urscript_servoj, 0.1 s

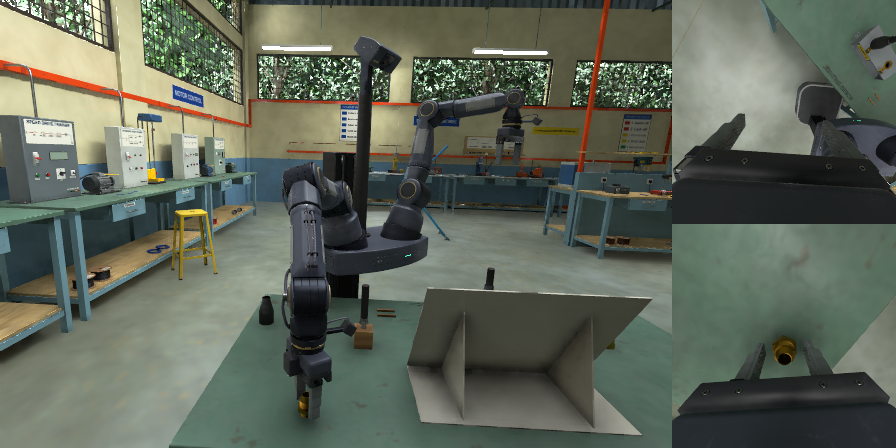R joints 43 63 5 53 -24 53 -112, 498 -569 26, 0 0 -100, 99 -12 0, 54. L joints 15 -6 -3 81 -20 98 -22, 313 420 501, 0 0 -100, 0 -100 0, 110. Torso joints 590. Base. Camera 1034 -913 515, -79 59 -19, 59 80 3
servoj([0.7546, 1.0923, 0.0815, 0.9235, -0.4199, 0.9332, -1.9595]) # right
rq_move(130) # right
servoj([0.2542, -0.1116, -0.0525, 1.4218, -0.3417, 1.7134, -0.3756]) # left
rq_move(0) # left
set_torso([0.590])
set_base([0.000, 0.000, 0.0000])

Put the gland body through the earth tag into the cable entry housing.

servoj([0.7534, 1.0952, 0.0816, 0.9172, -0.4195, 0.9377, -1.9598]) # right
rq_move(222) # right
set_base([0.000, 0.000, -0.0001])
